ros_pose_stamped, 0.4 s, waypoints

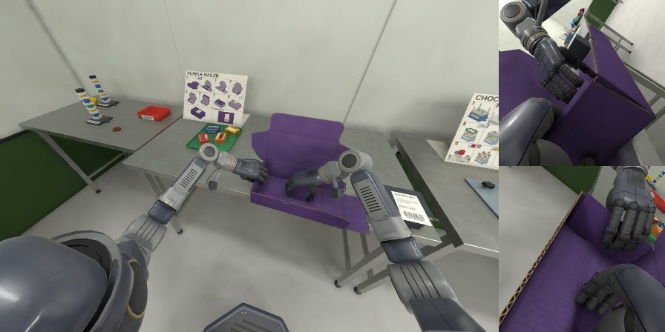R 539 -43 817, 1 0 -100, 13 99 1, 51, tips 15 14 124, 21 80 126, 4 80 125, -13 81 121, -28 83 109. L 559 126 825, 36 -31 -88, -1 94 -33, 9, tips 16 -39 121, 21 -62 125, 5 -64 125, -13 -67 121, -28 -71 109. Base. Head 17 43. Camera 108 25 1337, 70 22 -68, 29 -96 0
right_pose: {position: {x: 0.5391, y: -0.0432, z: 0.8174}, orientation: {x: 0.063, y: 0.998, z: 0.002, w: 0.006}}
right_gripper: {position: 0.0513}
right_thumb: {thumb_x: 0.0149, thumb_y: 0.0136, thumb_z: 0.1243}
right_index: {index_x: 0.0212, index_y: 0.0796, index_z: 0.1255}
right_middle: {middle_x: 0.0040, middle_y: 0.0800, middle_z: 0.1254}
right_ring: {ring_x: -0.0127, ring_y: 0.0810, ring_z: 0.1215}
right_little: {little_x: -0.0276, little_y: 0.0827, little_z: 0.1095}
left_pose: {position: {x: 0.5595, y: 0.1258, z: 0.8253}, orientation: {x: -0.036, y: 0.969, z: -0.166, w: 0.178}}
left_gripper: {position: 0.0094}
left_thumb: {thumb_x: 0.0155, thumb_y: -0.0388, thumb_z: 0.1212}
left_index: {index_x: 0.0206, index_y: -0.0619, index_z: 0.1245}
left_middle: {middle_x: 0.0046, middle_y: -0.0644, middle_z: 0.1246}
left_ring: {ring_x: -0.0127, ring_y: -0.0674, ring_z: 0.1215}
left_little: {little_x: -0.0276, little_y: -0.0712, little_z: 0.1090}
base: {forward: 0.0000, left: 0.0000, turn_left: 0.000}
head: {pan: 0.299, tilt: 0.744}

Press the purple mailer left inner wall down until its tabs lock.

right_pose: {position: {x: 0.5373, y: -0.0452, z: 0.7981}, orientation: {x: 0.068, y: 0.998, z: 0.000, w: -0.001}}
right_gripper: {position: 0.0518}
right_thumb: {thumb_x: 0.0225, thumb_y: 0.0144, thumb_z: 0.1250}
right_index: {index_x: 0.0204, index_y: 0.0794, index_z: 0.1257}
right_middle: {middle_x: 0.0035, middle_y: 0.0808, middle_z: 0.1251}
right_ring: {ring_x: -0.0123, ring_y: 0.0806, ring_z: 0.1215}
right_little: {little_x: -0.0274, little_y: 0.0823, little_z: 0.1094}
left_pose: {position: {x: 0.5620, y: 0.1249, z: 0.8247}, orientation: {x: -0.020, y: 0.986, z: -0.040, w: 0.160}}
left_gripper: {position: 0.0000}
left_thumb: {thumb_x: 0.0201, thumb_y: -0.0626, thumb_z: 0.1105}
left_index: {index_x: 0.0206, index_y: -0.0484, index_z: 0.1200}
left_middle: {middle_x: 0.0045, middle_y: -0.0550, middle_z: 0.1212}
left_ring: {ring_x: -0.0117, ring_y: -0.0610, ring_z: 0.1204}
left_little: {little_x: -0.0287, little_y: -0.0638, little_z: 0.1088}
